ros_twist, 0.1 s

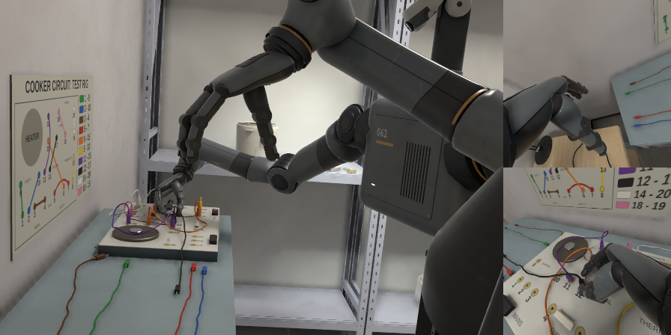R 433 -613 62, -8 67 -74, 99 -5 -15, 7, tips 17 30 123, 25 63 125, 6 44 75, -13 40 67. L 547 184 372, 0 0 -100, -100 0 0, 96, tips 17 13 122, 29 -106 123, 6 -107 125, -18 -107 121. Base. Camera 769 811 468, -37 -91 -17, -93 36 8

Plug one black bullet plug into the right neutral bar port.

right_twist: {linear: {x: 0.002, y: -0.001, z: 0.004}, angular: {x: 0.00, y: 0.00, z: 0.00}}
right_gripper: {position: 0.007}
right_thumb: {thumb_x: 0.000, thumb_y: 0.000, thumb_z: 0.000}
right_index: {index_x: 0.000, index_y: 0.000, index_z: 0.000}
right_middle: {middle_x: 0.000, middle_y: 0.000, middle_z: 0.000}
right_ring: {ring_x: 0.000, ring_y: 0.000, ring_z: 0.000}
left_twist: {linear: {x: 0.000, y: 0.000, z: 0.000}, angular: {x: 0.00, y: 0.00, z: 0.00}}
left_gripper: {position: 0.096}
left_thumb: {thumb_x: 0.000, thumb_y: 0.000, thumb_z: 0.000}
left_index: {index_x: 0.000, index_y: 0.000, index_z: 0.000}
left_middle: {middle_x: 0.000, middle_y: 0.000, middle_z: 0.000}
left_ring: {ring_x: 0.000, ring_y: 0.000, ring_z: 0.000}
cmd_vel: {linear: {x: 0.000, y: 0.000}, angular: {z: 0.00}}
